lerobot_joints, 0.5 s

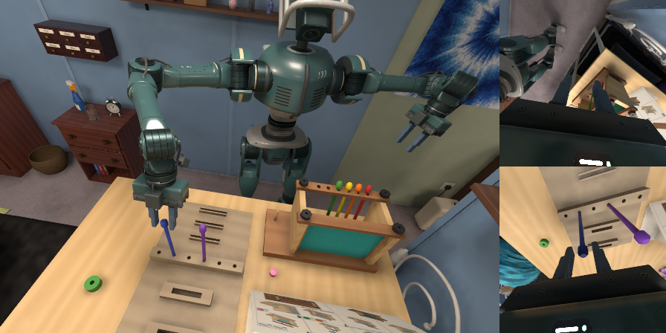R joints 111 63 -113 84 -89 74 -145, 542 -433 216, 26 -7 -96, 26 97 0, 34. L joints 101 83 -78 121 112 -100 -41, 334 324 294, 2 -20 -98, 99 11 -1, 39. Torso joints 507. Base. Camera 869 -304 719, -71 15 -69, 12 99 9
{"right_j1.pos": 111.0, "right_j2.pos": 63.2, "right_j3.pos": -113.2, "right_j4.pos": 84.4, "right_j5.pos": -89.2, "right_j6.pos": 73.8, "right_j7.pos": -144.6, "right_grip.pos": 31, "left_j1.pos": 100.8, "left_j2.pos": 83.4, "left_j3.pos": -77.6, "left_j4.pos": 121.5, "left_j5.pos": 112.1, "left_j6.pos": -100.4, "left_j7.pos": -41.1, "left_grip.pos": 36, "t1.pos": 507.0, "forward.pos": 0.0, "left.pos": 0.0, "turn_left.pos": 0.0}

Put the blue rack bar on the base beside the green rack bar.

{"right_j1.pos": 110.5, "right_j2.pos": 63.1, "right_j3.pos": -113.3, "right_j4.pos": 84.2, "right_j5.pos": -89.4, "right_j6.pos": 73.2, "right_j7.pos": -144.5, "right_grip.pos": 0, "left_j1.pos": 100.8, "left_j2.pos": 83.4, "left_j3.pos": -77.7, "left_j4.pos": 121.4, "left_j5.pos": 112.1, "left_j6.pos": -100.4, "left_j7.pos": -41.1, "left_grip.pos": 36, "t1.pos": 507.0, "forward.pos": 0.0, "left.pos": 0.0, "turn_left.pos": 0.0}
